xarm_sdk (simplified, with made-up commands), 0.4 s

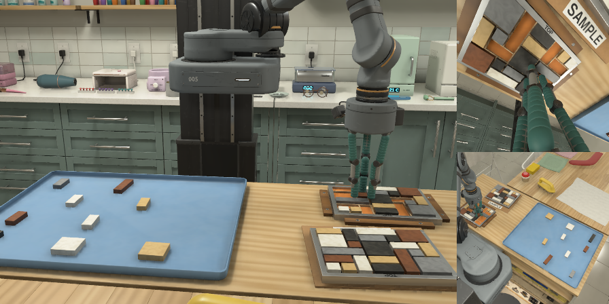R 384 392 32, 1 0 -100, 99 -13 1, 24. Base. Camera 1324 215 406, -95 -12 -30, -12 99 0
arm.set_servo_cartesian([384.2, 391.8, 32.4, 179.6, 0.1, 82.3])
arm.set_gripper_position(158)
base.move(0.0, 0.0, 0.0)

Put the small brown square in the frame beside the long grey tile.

arm.set_servo_cartesian([384.5, 391.9, 32.5, 179.7, 0.1, 82.0])
arm.set_gripper_position(258)
base.move(0.0, 0.1, 0.0)
